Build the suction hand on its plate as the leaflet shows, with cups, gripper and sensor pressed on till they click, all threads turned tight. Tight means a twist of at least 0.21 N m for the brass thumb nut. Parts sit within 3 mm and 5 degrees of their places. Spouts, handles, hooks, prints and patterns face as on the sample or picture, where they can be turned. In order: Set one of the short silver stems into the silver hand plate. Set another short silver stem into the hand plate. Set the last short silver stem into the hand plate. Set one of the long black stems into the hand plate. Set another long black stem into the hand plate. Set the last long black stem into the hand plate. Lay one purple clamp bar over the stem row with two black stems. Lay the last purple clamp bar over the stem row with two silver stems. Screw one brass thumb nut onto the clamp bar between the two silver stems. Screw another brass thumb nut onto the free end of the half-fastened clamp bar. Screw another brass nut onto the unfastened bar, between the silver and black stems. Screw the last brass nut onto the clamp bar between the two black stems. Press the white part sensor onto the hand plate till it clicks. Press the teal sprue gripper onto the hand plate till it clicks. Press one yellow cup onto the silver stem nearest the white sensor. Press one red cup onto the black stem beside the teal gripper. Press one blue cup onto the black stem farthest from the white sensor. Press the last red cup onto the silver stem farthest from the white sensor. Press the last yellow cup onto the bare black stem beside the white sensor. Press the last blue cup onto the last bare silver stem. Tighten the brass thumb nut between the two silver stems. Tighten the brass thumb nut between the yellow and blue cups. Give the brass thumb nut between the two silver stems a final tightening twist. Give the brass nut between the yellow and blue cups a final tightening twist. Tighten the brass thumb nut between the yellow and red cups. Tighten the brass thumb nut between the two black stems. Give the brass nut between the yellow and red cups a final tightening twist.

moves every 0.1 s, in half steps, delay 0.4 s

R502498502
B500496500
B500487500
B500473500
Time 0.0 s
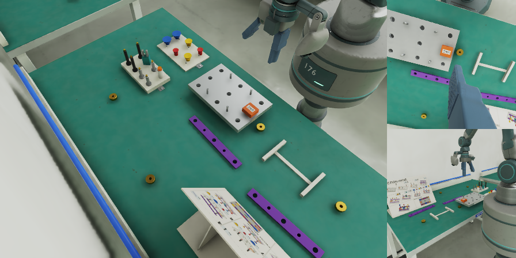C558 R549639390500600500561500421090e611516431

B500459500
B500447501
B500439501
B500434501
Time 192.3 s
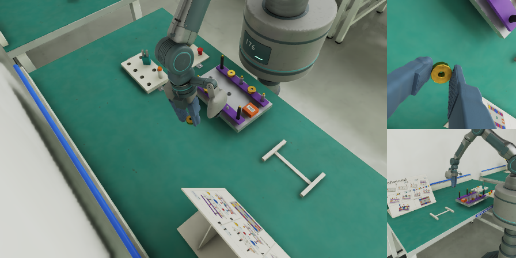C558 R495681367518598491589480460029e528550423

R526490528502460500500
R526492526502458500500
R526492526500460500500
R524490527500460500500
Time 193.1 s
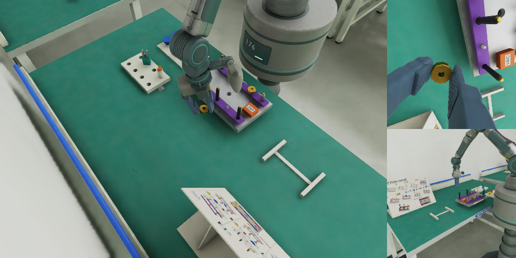C558 R506679378520598503597480514029e534544425

R522494525502460500500
R522494523500460500500
R519494521500460500500
R517492522500460500500
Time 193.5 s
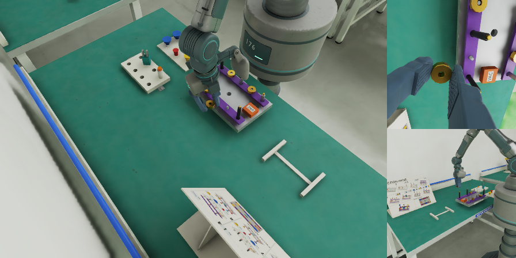C558 R510677382518598508589480541029e537541426

R517494520500460500500
R517494520500460500500
R517496520500460500500
R515496518500458500500
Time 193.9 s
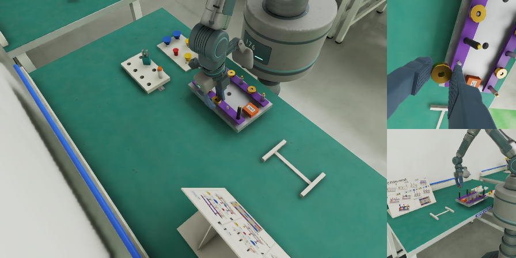C558 R514677387515598513574480565029e540539427

R514496516500460500500
R513494516500460502500
R513496516500460502500
R514496516500460500500
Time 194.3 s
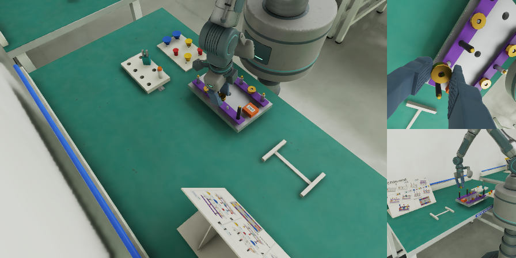C558 R518676390511598517553480583029e544537428

R512498514500466500500
R510498513500472500500
R508498511500478500500
R505498507500486500500
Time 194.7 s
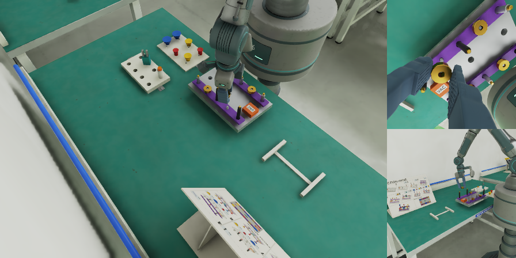C558 R520676393505598519527480594029e547535428

hold
R500498502500498500500
hold
hold
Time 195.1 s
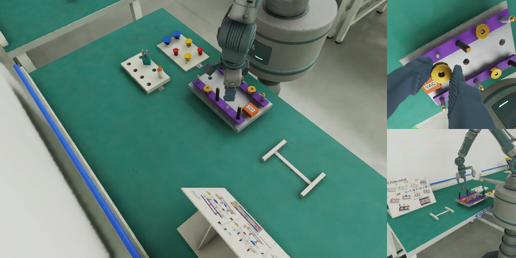C558 R523676395501598520507480598029e549534429

hold
hold
hold
R498500502
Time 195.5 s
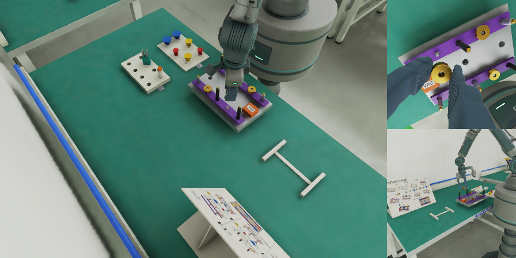C558 R523676395501598520503480598029e550534429

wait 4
R502504502
R500516502
R500532502
R498546502
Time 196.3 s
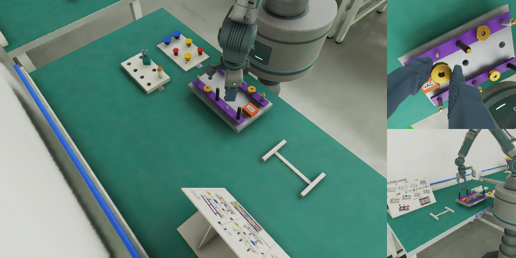C558 R523676395501598520503480598029e549534428

R500552500
R500550502
R500538502
R500526502
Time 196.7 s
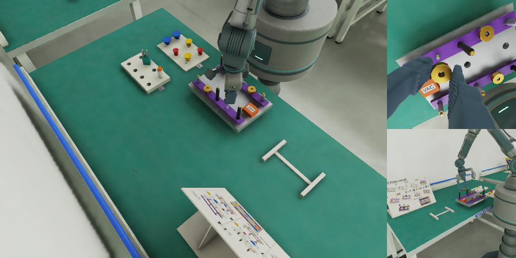C558 R523681395501598520503480598029e548536426

R500516502498500500500
R500510502
hold
hold
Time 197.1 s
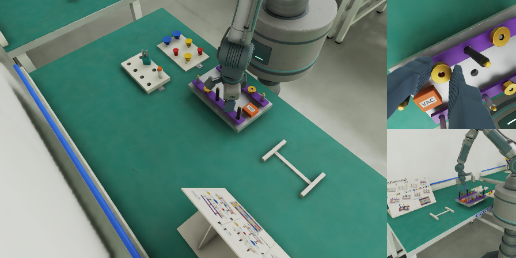C558 R522691395501598520503480598029e545542420

R499502504
R499498504
R499502504
R499506504
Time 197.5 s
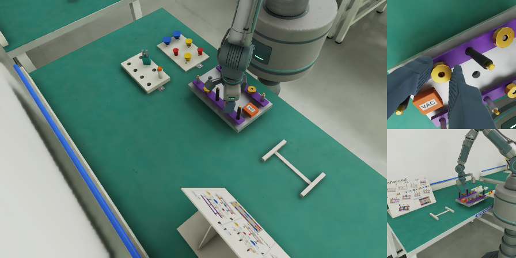C558 R522692395501598519503481598029e544543419

hold
hold
hold
R500502502
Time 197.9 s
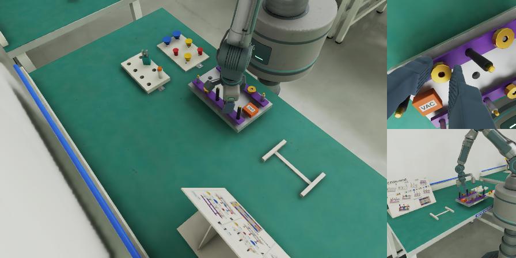C558 R522692395501598520503480598029e544544419

R500506502
hold
R501502504
hold
hold
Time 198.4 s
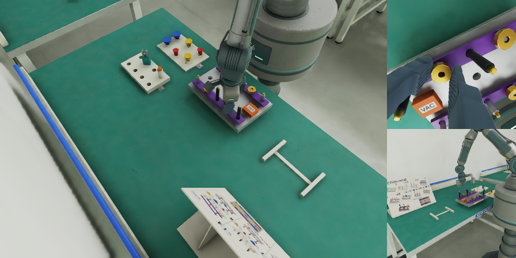C558 R522693395501598519503481598029e543544419

R500498502
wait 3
R501498504500500500510
R501500504500500500508
R501502506
hold
hold
R501498504
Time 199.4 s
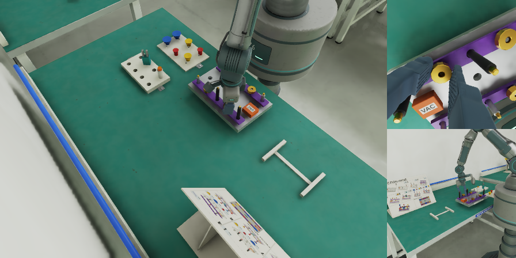C558 R522693395501598520503480598029e543545418

R501498506
hold
hold
hold
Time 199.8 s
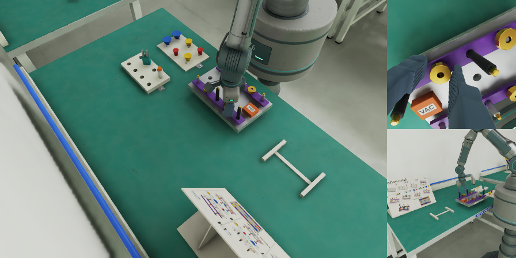C558 R522694395501598520503480598037e543545418

R500496502496500501500
R500498502492500501500
R500498502488500500500
R500498502482500501500
R500498502480500501500
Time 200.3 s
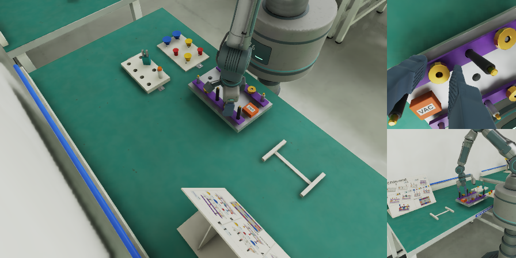C558 R522694396501598520503480598037e543545418

R500498502480500501500
R500498500484500500500
R500498502488500500500
R498498502
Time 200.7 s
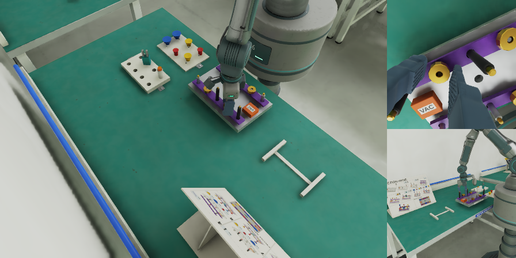C558 R522694395500599510504490599037e543543421

hold
hold
hold
hold
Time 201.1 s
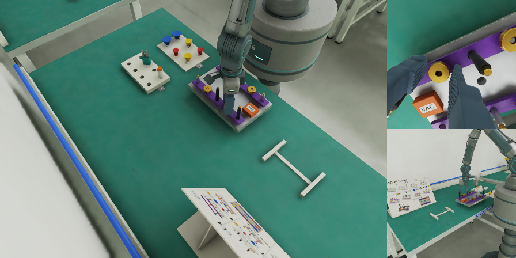C558 R522694395500600500504500600037e542541424

hold
R502498500500500500488
R503498495500508500500
R507500495500548500500
R512500498500590500500
R514500498498616500493
R511500494500614498505
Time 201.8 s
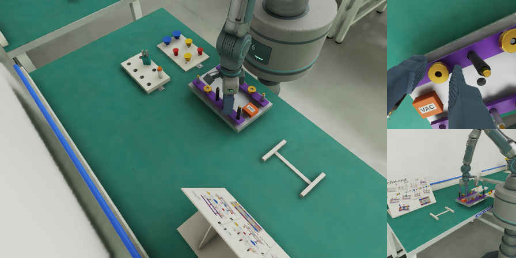C558 R522694395500600500504500600037e541541424

R505502495503576493500
R503502495507532491500
R510502482
R520500473
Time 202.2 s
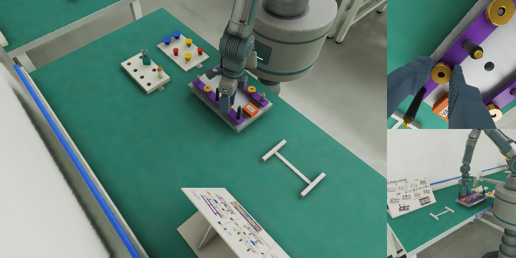C558 R524694394499600500552500586029e543541423

R526500482498500500500
R519498503
R490498542
R460496560
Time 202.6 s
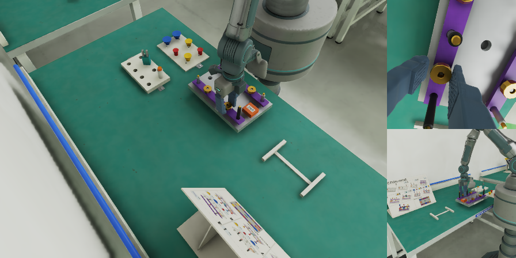C558 R525695392504600504577494563034e543543421

R456498547
R475498512
R511498466
R540500444502500500500
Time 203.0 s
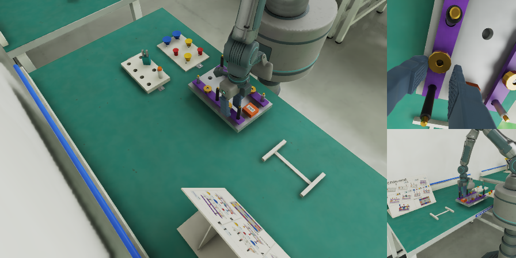C558 R528695392504600503577495563036e544542421

R544498457
R527498492
R490498540
R458498561
